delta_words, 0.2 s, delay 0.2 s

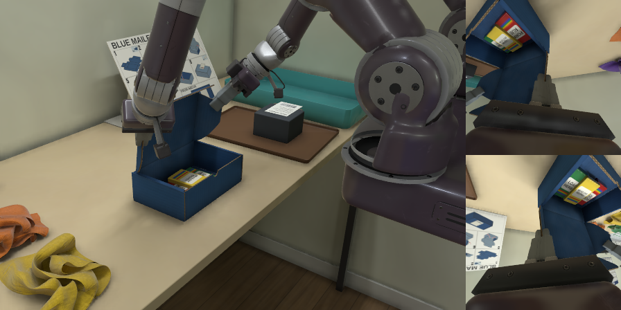R -26 403 1137, -69 72 0, 9 9 -99, 2. L -175 404 912, -26 74 62, -95 -9 -29, 2. Base. Camera 586, 2 43 90, 100 -4 0

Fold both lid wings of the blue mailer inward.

R right 2 down 3 near 19 tipnear 1 cw 17 tipleft 3 close 2 L right 19 down 4 away 6 tipaway 3 ccw 17 close 2 B500500500
